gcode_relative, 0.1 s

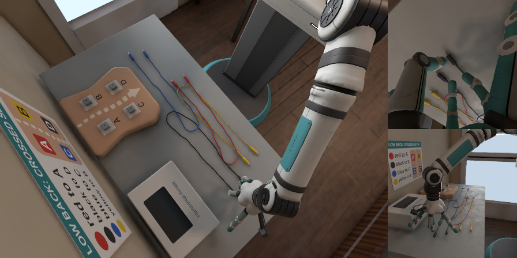R 678 318 61, 0 -1 -100, -12 -99 1, 40, tips 0 -29 147, 113 -37 129, 16 22 147, -16 22 147, -112 -36 130. Base. Camera 828 105 804, -29 -10 -95, -64 76 11

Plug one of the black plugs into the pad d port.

G91 G1 X0.5 Y-0.6 Z-8.7 A0.0 B0.1 C0.2 S52.3
